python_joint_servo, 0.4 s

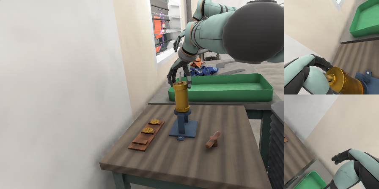R joints 108 91 -69 113 112 -91 78, 539 -278 294, 0 0 -100, 100 0 0, 81, tips 13 -10 103, 18 89 104, 3 90 105. L joints 107 54 -75 108 95 -74 69, 541 19 194, 0 1 -100, -81 58 1, 63, tips 13 -1 104, 17 -77 105, 4 -77 105. Torso joints 151. Camera 459 694 391, 32 -89 -31, -95 -29 -14
right.servo_j([1.889, 1.580, -1.197, 1.979, 1.956, -1.590, 1.364])
right.gripper.move(0.081)
right.move_thumb(0.013, -0.010, 0.103)
right.move_index(0.018, 0.089, 0.104)
right.move_middle(0.003, 0.090, 0.105)
left.servo_j([1.859, 0.937, -1.304, 1.888, 1.657, -1.292, 1.210])
left.gripper.move(0.063)
left.move_thumb(0.013, -0.001, 0.104)
left.move_index(0.017, -0.077, 0.105)
left.move_middle(0.004, -0.077, 0.105)
torso.move(0.151)

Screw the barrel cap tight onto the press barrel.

left.servo_j([2.140, 0.752, -1.581, 1.834, 1.802, -1.734, 2.330])
left.move_thumb(0.012, -0.001, 0.104)
left.move_middle(0.004, -0.076, 0.105)
